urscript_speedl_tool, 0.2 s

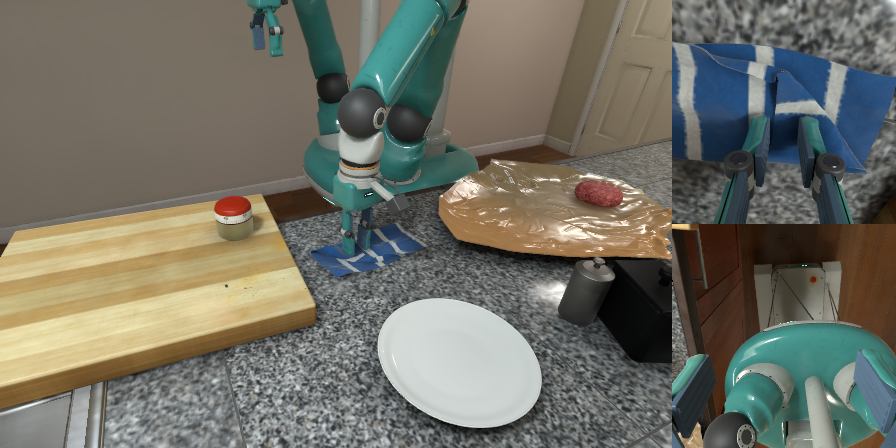R -146 131 908, 0 100 0, -47 0 88, 96. L 39 398 578, 0 100 1, -82 0 -57, 21. Camera 420, 0 53 85, 100 -1 0

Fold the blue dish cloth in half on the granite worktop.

speedl(in_tool([0.000, 0.000, 0.000, 0.00, 0.00, 0.00]), a=5) # right
rq_move(0) # right
speedl(in_tool([0.003, 0.013, 0.010, 0.00, 0.00, -0.03]), a=5) # left
rq_move(231) # left
